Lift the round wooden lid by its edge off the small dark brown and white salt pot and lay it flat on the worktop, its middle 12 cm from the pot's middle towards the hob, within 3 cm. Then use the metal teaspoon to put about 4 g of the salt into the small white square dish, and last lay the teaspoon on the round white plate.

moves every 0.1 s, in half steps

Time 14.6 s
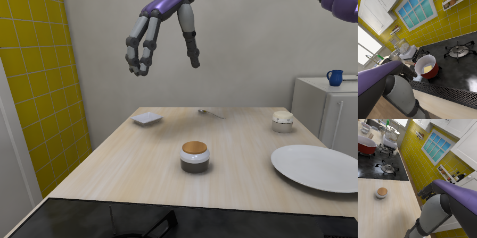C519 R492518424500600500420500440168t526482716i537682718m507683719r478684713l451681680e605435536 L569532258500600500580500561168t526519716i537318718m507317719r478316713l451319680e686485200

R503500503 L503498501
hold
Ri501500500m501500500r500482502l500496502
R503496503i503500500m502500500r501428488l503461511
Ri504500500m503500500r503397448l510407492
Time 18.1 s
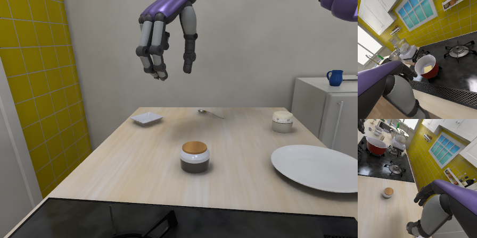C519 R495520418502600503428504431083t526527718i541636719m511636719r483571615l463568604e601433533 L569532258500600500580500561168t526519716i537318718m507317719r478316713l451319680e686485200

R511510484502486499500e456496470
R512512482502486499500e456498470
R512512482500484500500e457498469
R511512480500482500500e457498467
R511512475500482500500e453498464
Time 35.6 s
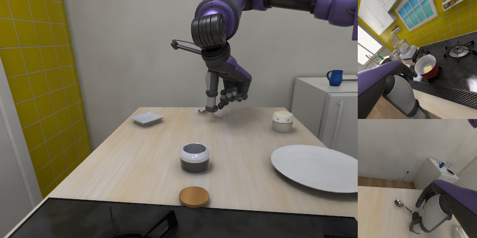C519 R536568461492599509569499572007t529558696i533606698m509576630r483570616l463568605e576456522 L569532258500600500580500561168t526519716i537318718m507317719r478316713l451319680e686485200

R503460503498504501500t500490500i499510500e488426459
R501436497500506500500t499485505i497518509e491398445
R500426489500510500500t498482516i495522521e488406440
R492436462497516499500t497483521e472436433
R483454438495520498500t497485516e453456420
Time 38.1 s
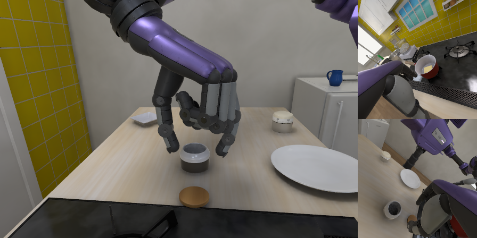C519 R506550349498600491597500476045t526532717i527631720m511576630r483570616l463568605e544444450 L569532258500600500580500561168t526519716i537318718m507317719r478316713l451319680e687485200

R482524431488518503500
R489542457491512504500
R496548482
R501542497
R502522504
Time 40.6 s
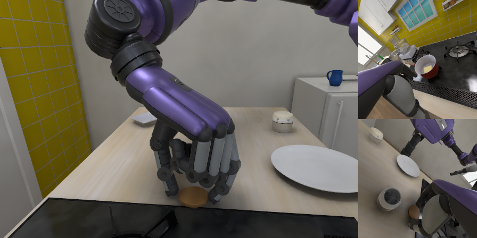C519 R503569341494599487595501467034t526539717i527622715m511576623r483570610l463569599e540455446 L569532258500600500580500561168t526519716i537318718m507317719r478316713l451319680e686485200

Rt500505499i500497499m500500495r500501495l501501496
Rm500500495r500501495l501501496
Rt501503499m500500495r499501495l500501496
Rm500500495r499501495l500501496
R504500505m500500495r499501495l500501496
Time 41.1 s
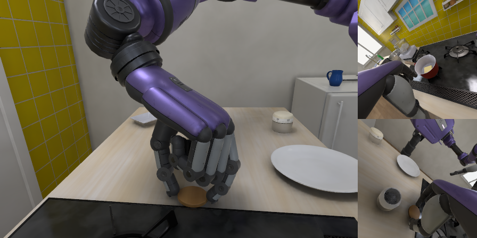C519 R503569341494599487595501467031t526541716i527621714m511576615r483571602l462571592e540455446 L569532258500600500580500561168t526519716i537318718m507317719r478316713l451319680e686485200

R505500506m500501495l500501496
R505500511t501501500m500502497r500502497l500501497
R504500514m500502498l500501498
R504500514m500502499r500503499
R503500512t501498501i500502501l501500500
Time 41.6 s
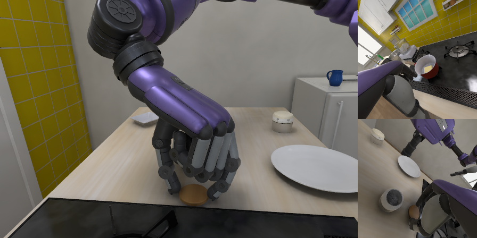C519 R504569343495599487595501468032t526542716i527621714m511579610r483574598l461573589e540455448 L569532258500600500580500561168t526519716i537318718m507317719r478316713l451319680e686485200

Ri500503501m500499503r499501502l501499503
Rm500499505r499499503l501499504
Rt501499500i500500499r500499503
Rt501500500i500498500m500500501r500500501l501500501
Rt501501500i500498500m500500499r500501499l501500499
Rt500501500i500498500m500500498l500500499
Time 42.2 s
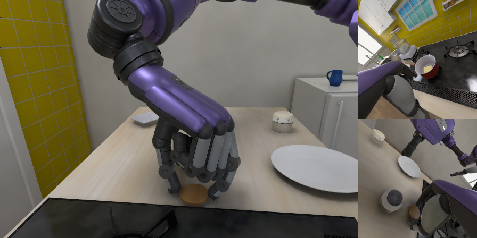C519 R504569343495599487595501468032t526542716i527622715m511578614r482574602l462572592e540455449 L569532258500600500580500561168t526519716i537318718m507317719r478316713l451319680e686485200

Rt500499500i500501501m500499503r500499502l501499502
R502498505t500495500i500506502m500499510r500496506l501498507
R502488504t500493501i499508503m500501512r500497513l501497511
R502472504t500493501m500501511l501498509e495504465
R503454501t501495501m500499508r500500507l501498505e498494466
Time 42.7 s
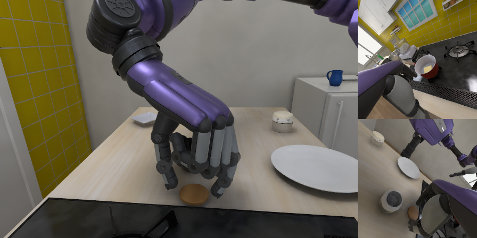C519 R504566344495599487595500468042t526535717i526629718m511578627r483571614l462568603e541453449 L569532258500600500580500561168t526519716i537318718m507317719r478316713l451319680e686485200

R503444501i500501500r500500503l501500502e499492468
R503440501m500499502e499492468
R502446504e498494466
R501456502
R503468503
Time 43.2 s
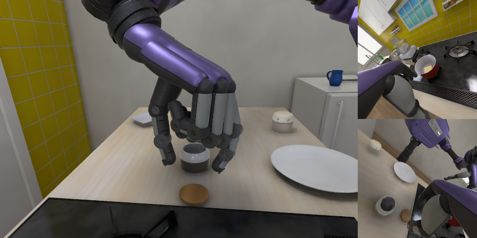C519 R504552343495599486595500467044t527533717i526630718m511576630r483570616l463568604e543447451 L569532258500600500580500561168t526519716i537318718m507317719r478316713l451319680e686485200

R503484503
hold
R501500502
hold
hold
hold
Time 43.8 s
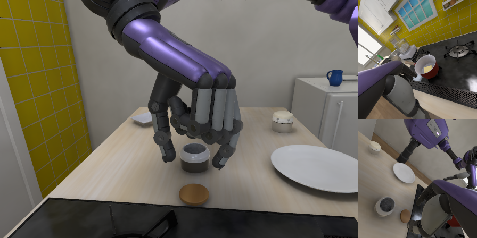C519 R504551343495599487595500468044t527533717i526630718m511576630r483570616l463568604e543446450 L569532258500600500580500561168t526519716i537318718m507317719r478316713l451319680e686485200

hold
hold
R509496525502494499500t500503495i500495491
R515496553503486501500t501508491i502488480
R523496580505480502500t502510485i503489482
R527498595507476501500t501508483i502491490
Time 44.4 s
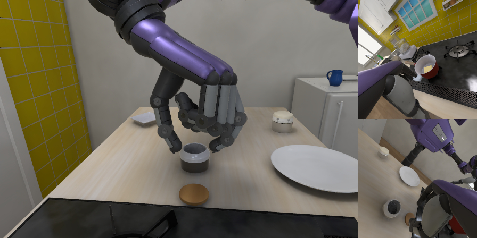C519 R507551353495599488597502476030t528542708i528618700m511576630r483570616l463568604e544446457 L569532258500600500580500561168t526519716i537318718m507317719r478316713l451319680e687485200

R530496601508472499500t501507488i501491498
R529498603510472498500t500508494i501489500e502502510
R527498604510474498500t501508499i501494500e501502508
R529498603512474497500i501495499e501504508
R530498605514474498500t500504499e501502506
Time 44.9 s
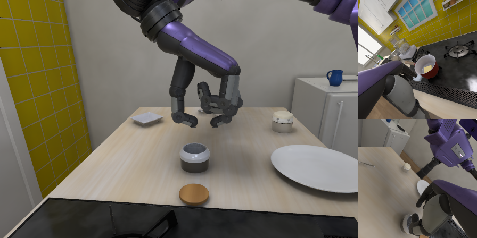C519 R514551380495599491600505502014t529552696i530608698m511576630r483570616l463568604e549445474 L569532258500600500580500561168t526519716i537318718m507317719r478316713l451319680e686485200

R529498603514474498500t500503500i500498500
R528498601514474498500t500504499i500499499
R527500600514474498500t501506499i500498499m500500497r500500497l500500498
R526502598514476496500t500499500i500499500m500501500r499500500l500500501
R527502595514476496500t500500499i500497500m500500499r500500499l500500499
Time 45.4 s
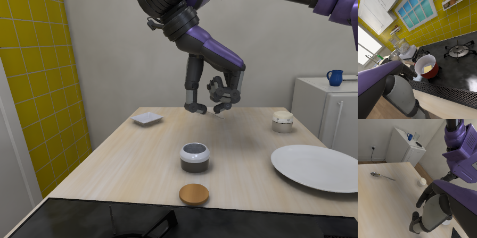C519 R521552407495600496596506527007t530558695i531606697m511576628r483570614l463568603e555448491 L569532258500600500580500561168t526519716i537318718m507317719r478316713l451319680e686485200

R527502593514476498500t500500501i500500501m500500502r500500502l501500501
R526504591514478498500t500502500i500498499m500500501r501500500l501500500
R526504591513478499500t500501501i500501500r500500501
R527504593513478499500
R527504593514478498500
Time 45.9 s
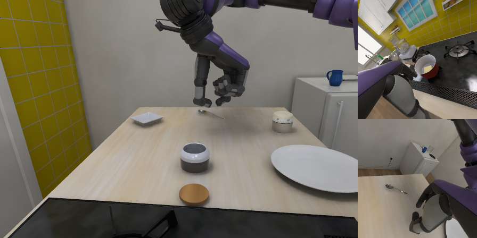C519 R527554431493600500587506549007t530558696i531606698m511576629r483570616l463568604e563456509 L569532258500600500580500561168t526519716i537318718m507317719r478316713l451319680e686485200

R527504589514480498500
R521502572514484498500
R516502554512488497500
R514500546512492497500
R513502544510492498500e490478483
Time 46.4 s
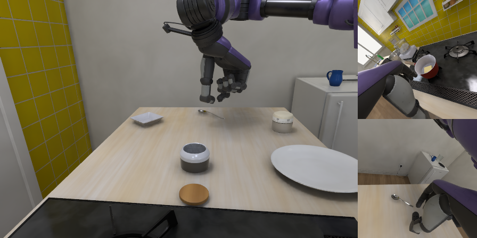C519 R532556448492600504578504562007t530558696i531606698m511576630r483570616l463568604e571468521 L569532258500600500580500561168t526519716i537318718m507317719r478316713l451319680e686485200

R513504544511492500500e492460482
R514506546509492500500e494448481
R516506550510492498500e497436484
R517510554510492498500e495430480
R518524549510494498500e493436479
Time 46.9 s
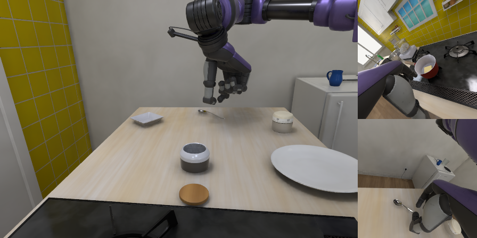C519 R534560457491599505572503569007t530558696i531606698m511576630r483570616l463568604e576472527 L569532258500600500580500561168t526519716i537318718m507317719r478316713l451319680e686485200

R514532540510498498500e481412463
R510532528e475380450
R506520517e469384441
R505504511e476430456
R503498507
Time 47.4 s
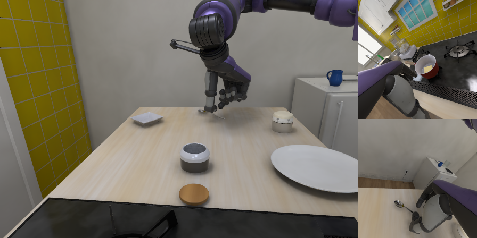C519 R536568462492599510571499570007t530558696i531606698m511576630r483570616l463568604e575458523 L569532258500600500580500561168t526519716i537318718m507317719r478316713l451319680e686485200

hold
hold
hold
R506502508e480470470
R505510506e477460464
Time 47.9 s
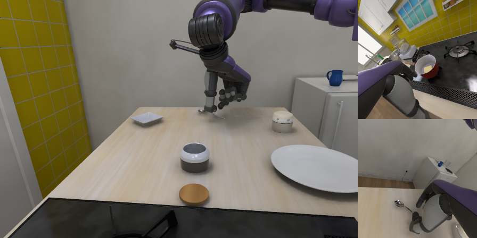C519 R536568461492599509571499570007t530558696i531606698m511576630r483570616l463568604e575458523 L569532258500600500580500561168t526519716i537318718m507317719r478316713l451319680e686485200

R505516506e476456460
R505518506e477462462
R505516506e476478467
R504512505e477490473
R504506505e480490476
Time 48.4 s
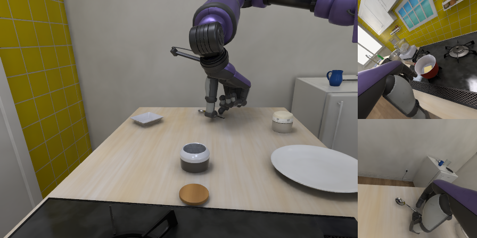C519 R536574461492599510571499570007t530558696i531606698m511576630r483570616l463568604e573453519 L569532258500600500580500561168t526519716i537318718m507317719r478316713l451319680e686485200

R504504505
hold
hold
hold
R503496507
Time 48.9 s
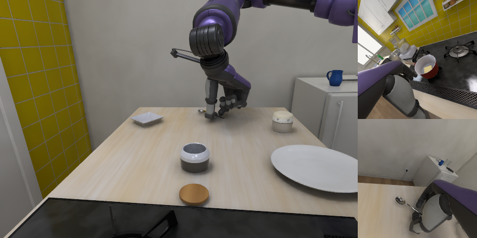C519 R536575461492599509571499570007t530558696i531606698m511576630r483570616l463568604e573454519 L569532258500600500580500561168t526519716i537318718m507317719r478316713l451319680e686485200

hold
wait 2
R501496508
hold
R503496507
hold
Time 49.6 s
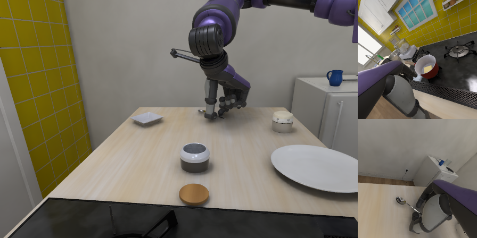C519 R536575461492599509571499570007t530558696i531606698m511576630r483570616l463568604e573454519 L569532258500600500580500561168t526519716i537318718m507317719r478316713l451319680e686485200

hold
Rt500505500i500495500
hold
Ri500495500
Rt500503500i501495500
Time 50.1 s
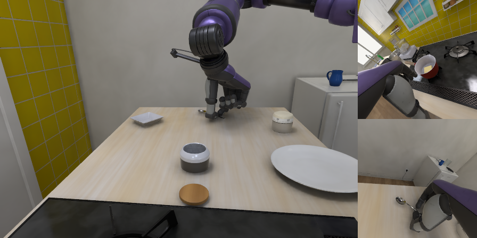C519 R536575461492599509571499570000t530563696i531602698m511576629r483570616l463568604e573454519 L569532258500600500580500561168t526519716i537318718m507317719r478316713l451319680e686485200

Ri501495500
Rt500503500i501495500
Rt500503500i500495500
Rt500504500i500495500
Rt500504500i500495500
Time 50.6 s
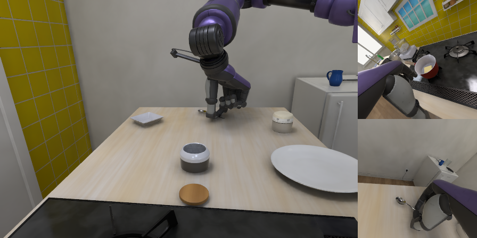C519 R536575461492599509571499570000t530567696i532595699m511576629r483570616l463568604e573454519 L569532258500600500580500561168t526519716i537318718m507317719r478316713l451319680e686485200

Rt500504500
R503494507t500500499i500499499
R503490507t500502498i500497498m500500499r500500498l500500499
R503486507t500503498i501496498m500499494r500500495l501500495
R502482505r500500495
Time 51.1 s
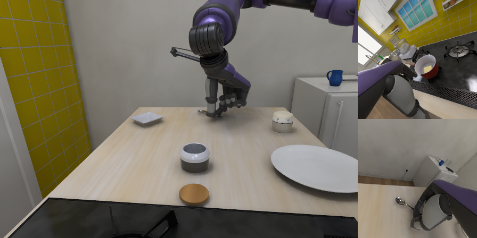C519 R536573461492599509571500570000t530568695i532592698m511576628r483570614l463568602e574453520 L569532258500600500580500561168t526519716i537318718m507317719r478316713l451319680e686485200

R502476505m500500494r500500495l501501496e485466472
R502468505m500500494r500501495l501501496e485444461
R504464505500500500500t500503499i500497499m500500494r500501495l501501496e488434459
R504464505m500500495r500501495l500501496
R504474505m500501495r500501495l500501496
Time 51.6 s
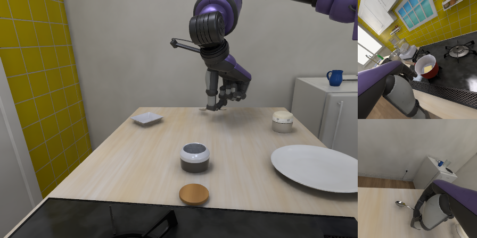C519 R536566461491599508571500570000t530569695i532591698m512576618r483571606l463570595e576444518 L569532258500600500580500561168t526519716i537318718m507317719r478316713l451319680e686485200

R501486506t500504499r499501496
Rm500502497r499502497l500502497
Rm500502498r499502498
Rr500502498
R502490499498504501500i500496498m499500502r500501501l501499502
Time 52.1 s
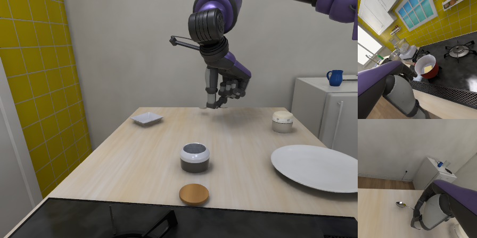C519 R536565461492599509571500570000t529569696i532591698m512578613r482573601l462572591e576443518 L569532258500600500580500561168t526519716i537318718m507317719r478316713l451319680e686485200

R497476488495510502500m499499504r500500503l501498504
R491458475490520502500m500498506r500499505l501498504
R484444465486528502500m500499505r500499504l501499503
R481442458483532501500i501496498m500500504r500499503l501499502
R481446454483532501500l501500502
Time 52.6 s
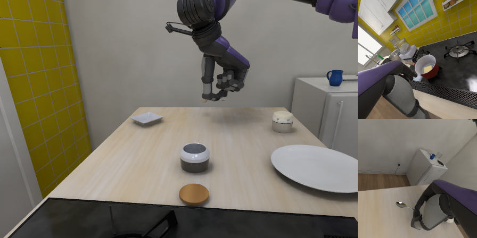C519 R532554452491600501584507554000t529570696i532591698m511576619r483572606l463570596e578444519 L569532258500600500580500561168t526519716i537318718m507317719r478316713l451319680e686485200

R483454453481532502500
R482462451481532502500m500500502e484490479
R481466454479532503500m500500501e484490479
R482470451479532503500t500505498l500500499
R482474451479532503500m500501499r500500499
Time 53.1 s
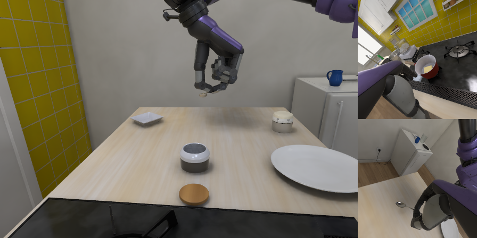C519 R526544437489599489596514524000t529570696i532591698m511576621r483572607l463570597e578444520 L569532258500600500580500561168t526519716i537318718m507317719r478316713l451319680e687485200

R482476451480532505500t500504499
R482476451480530505500l501500500
R485474452477530504500m500500501r499500501
R486474454477532504500l501500501e495510498
R485476456477532504500e497506499
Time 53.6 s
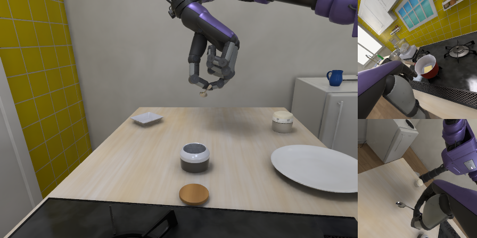C519 R520537422482596478598517492000t529570696i532591698m512577620r482572607l462570597e579449523 L569532258500600500580500561168t526519716i537318718m507317719r478316713l451319680e687485200

R485474456479532503500
R485474456479532503500
R488474459480532505500
R489476461480532505500e501516508
R489476461478532505500e502508505
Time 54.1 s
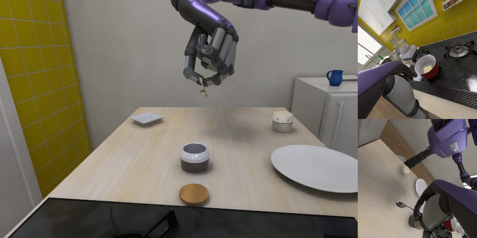C519 R515531409472592471590515459000t529570696i532591698m512577620r482572608l462570597e581455528 L569532258500600500580500561168t526519716i537318718m507317719r478316713l451319680e686485200

R488476459477532504500e505506506
R491478460479532503500
R491478460480530505500
R494478463480528505500e498524505
R498482472482522504500e495528504
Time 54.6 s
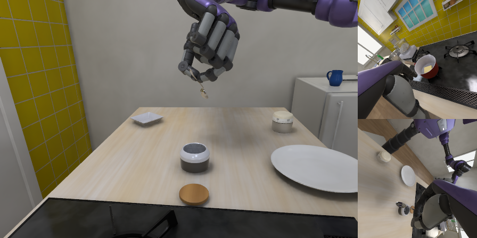C519 R510525396461586468573508432000t529570696i532591698m512577620r482572608l462570597e586457532 L569532258500600500580500561168t526519716i537318718m507317719r478316713l451319680e686485200

R500488485488512503500e488524499
R503496497493504503500e478528490
hold
hold
hold
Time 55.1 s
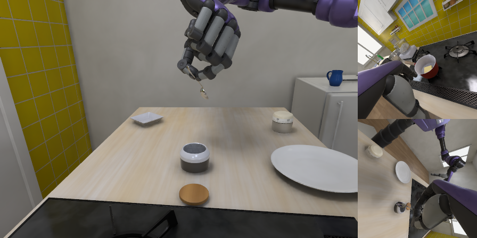C519 R509524393458584466569505427000t529570696i532591698m512577620r482572608l462570597e588457534 L569532258500600500580500561168t526519716i537318718m507317719r478316713l451319680e686485200

hold
R508500503
hold
R508500503
hold
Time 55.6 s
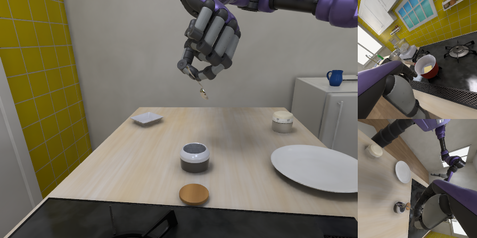C519 R509524393457584466569505428000t529570696i532591698m512577620r482572608l462570597e588458534 L569532258500600500580500561168t526519716i537318718m507317719r478316713l451319680e686485200

hold
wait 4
R508500507
R508502507500502500500
R506502508e475526487
R506502508500502500500e473534488
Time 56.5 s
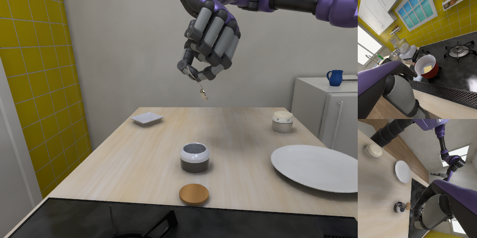C519 R508524393457584466568505427000t529570696i532591698m512577620r482572608l462570597e588458534 L569532258500600500580500561168t526519716i537318718m507317719r478316713l451319680e686485200

R504504509500502500500e473536488
R503504507500502500500e473534488
R503504507500504500500e474538490
R501504508500504500500e474540492
R502506510500504500500e474542492
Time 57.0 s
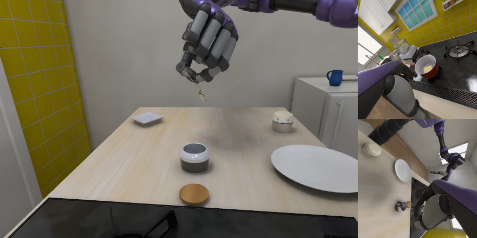C519 R507525394457584467565504424000t529570696i532591698m512577620r482572608l462570597e589458535 L569532258500600500580500561168t526519716i537318718m507317719r478316713l451319680e686485200

R500508509498506501500e474546492
R500508509498506501500e475548494
R498508510500508500500e475546494
R496510511500508500500e472548491
R494512507498510501500e472550491
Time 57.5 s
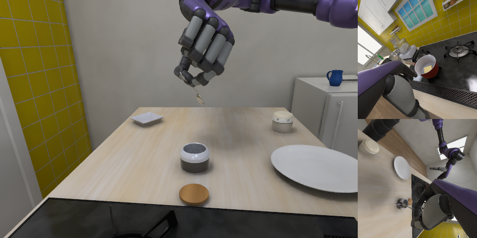C519 R505528396455584470559503419000t529570696i532591698m512577620r482572608l462570597e591459536 L569532258500600500580500561168t526519716i537318718m507317719r478316713l451319680e686485200

R493512508498510501500e475548494
R493514508498510501500e475548494
R494514505497512499500e476550495
R493514503496512500500e473556493
R493512503498512501500e473554493
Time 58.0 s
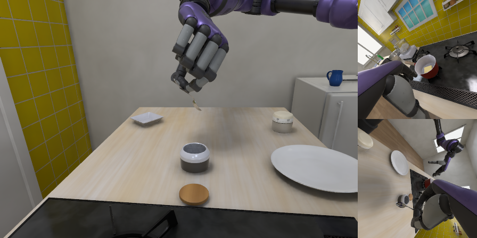C519 R501532397452583473549500413000t529570696i532591698m512577620r482572608l462570597e593462538 L569532258500600500580500561168t526519716i537318718m507317719r478316713l451319680e686485200

R490512502498512501500e472550491
R491512500496512502500e472556491
R493512499496512502500e472558491
R494510496498510501500e467550486
R493510494497510499500e467548486
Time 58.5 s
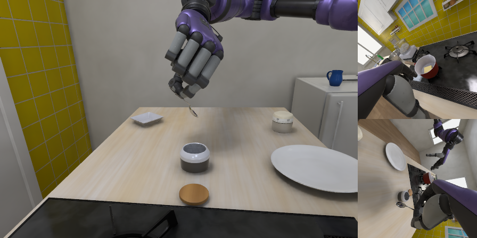C519 R498536397449583477538498408000t529570696i532591698m512577620r482572608l462570597e592467539 L569532258500600500580500561168t526519716i537318718m507317719r478316713l451319680e686485200

R492508493496510500500e467552484
R494506492496510502500e466550482
R494506492498510501500e466546482
R495504489496510502500e468540482
R494504487496508502500e464542479
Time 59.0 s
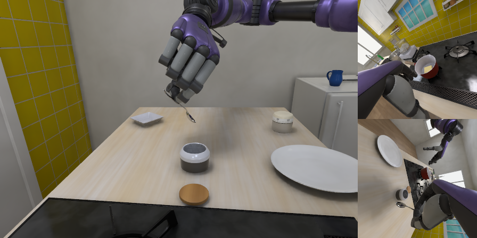C519 R495539394448583480528495404000t529570696i532591698m512577620r482572608l462570597e591474539 L569532258500600500580500561168t526519716i537318718m507317719r478316713l451319680e686485200

R496504486496508502500e463540477
R495502485496508502500e463534477
R495502485498508501500e463530475
R495498485496508502500e463528475
R498500486496506502500e464532479
